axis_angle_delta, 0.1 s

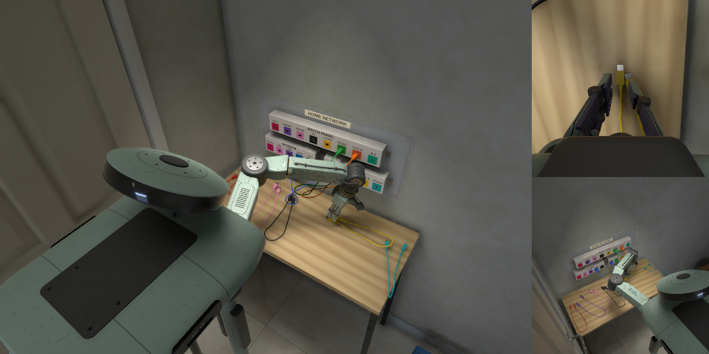R 773 -88 58, 3 27 -96, 99 -11 0, 27. Base. Camera -167 -499 1123, 59 48 -65, 59 -81 -6

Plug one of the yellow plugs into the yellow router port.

position: 0.1 0.8 -0.4; rotation: -0.94 0.11 0.32 0.8
base: 0.0 0.0 0.0
